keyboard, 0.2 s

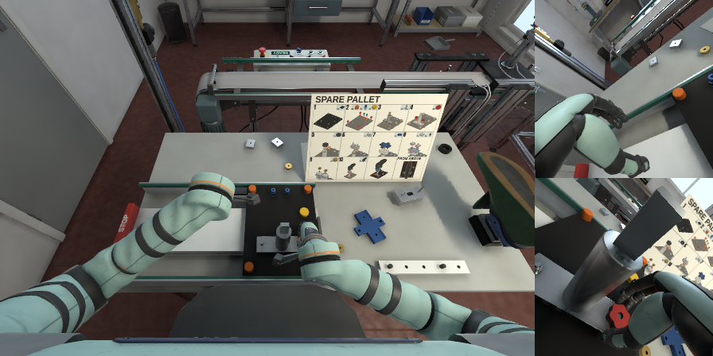R 94 629 221, -6 100 1, 19 1 98, 34, tips 12 14 104, 21 60 106, 5 62 106. L -119 528 297, 0 100 0, 34 0 -94, 52, tips 12 -7 104, 17 -72 105, 3 -72 105. Base. Head 0 54. Camera 718, 0 82 57, 100 0 0

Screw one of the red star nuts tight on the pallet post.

R> f1 w1 i1 q24 z4 thumb 1 1 0 index -1 0 0 L> d1 x1
